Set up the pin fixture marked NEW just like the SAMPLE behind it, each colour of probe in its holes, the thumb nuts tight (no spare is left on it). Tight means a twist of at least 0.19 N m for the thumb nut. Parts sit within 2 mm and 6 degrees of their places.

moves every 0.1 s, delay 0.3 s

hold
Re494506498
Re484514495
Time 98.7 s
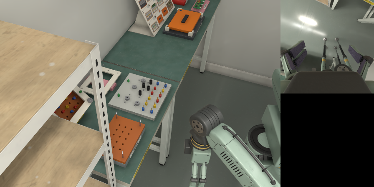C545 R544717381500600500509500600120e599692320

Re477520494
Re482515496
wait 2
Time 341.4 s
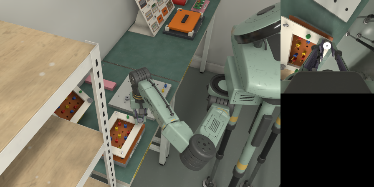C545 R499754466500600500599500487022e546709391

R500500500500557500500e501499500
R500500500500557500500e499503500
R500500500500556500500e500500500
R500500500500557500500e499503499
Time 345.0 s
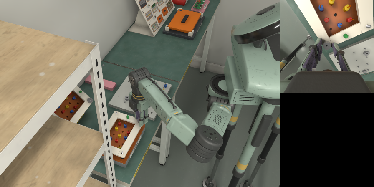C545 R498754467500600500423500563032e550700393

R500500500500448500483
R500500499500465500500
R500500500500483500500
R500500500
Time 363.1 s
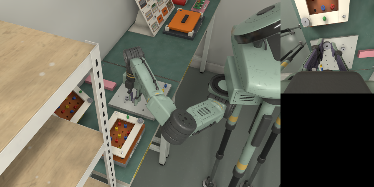C545 R491745483500600501410500543022e536696403

R491500446499473500500
R490500446499473500500e529498487
R490500445499472500500e528497489
R491500447499473500500e524497492
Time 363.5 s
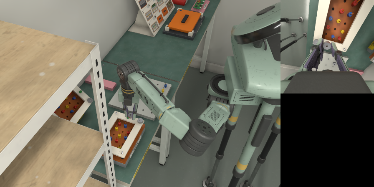C545 R487745461501600500400501505022e549697394

R491500449499475501500e520498494
R492501452500476501500e517499495
R494505464500482500500
R496510477499488500500
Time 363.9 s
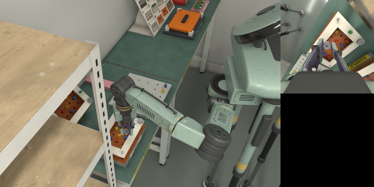C545 R483745438501600500406501466022e559696391

R497511489499494500500
R499511496
hold
hold
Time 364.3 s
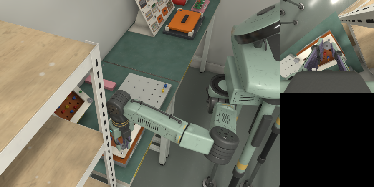C545 R480747425500600500417500445022e562697389

R500500500
hold
hold
hold
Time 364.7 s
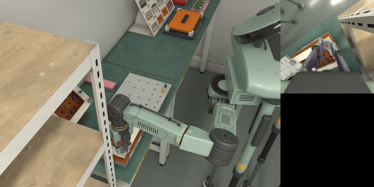C545 R480750424500600500417500444022e562698389

R500501500
R499502500
R499504500
R500505500
R500506500
R500505500
R500505501
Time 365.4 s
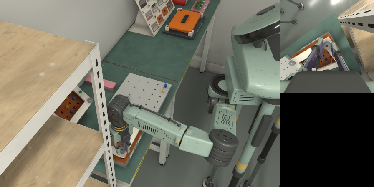C545 R480751424500600500417500444022e562699388

R500504500
R500502500
hold
hold
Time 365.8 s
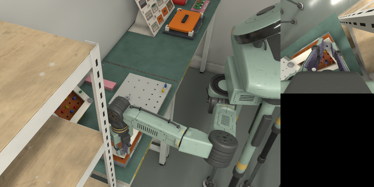C545 R480753424500600500417500444022e562700388

R500501500500522500500e499506498
R500501500500544500500
R500501500500554500500e496517495
R500501501500555500500
R500501501500554500500e495515497
